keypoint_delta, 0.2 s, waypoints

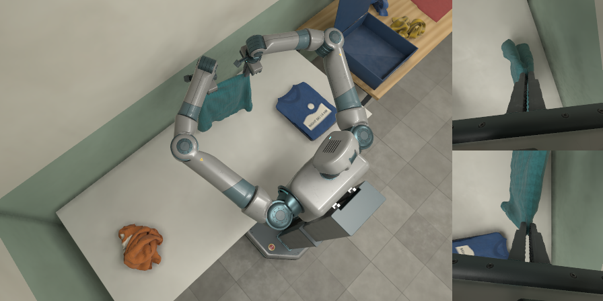R 92 1189 848, -9 98 19, -45 -21 87, 7. L -106 1188 748, -10 98 18, -45 -21 87, 5. Base. Camera 2425, -1 94 35, 100 1 0

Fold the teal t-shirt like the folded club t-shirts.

R500500500498499504502501496 L500500500502500496498498504 B499499501
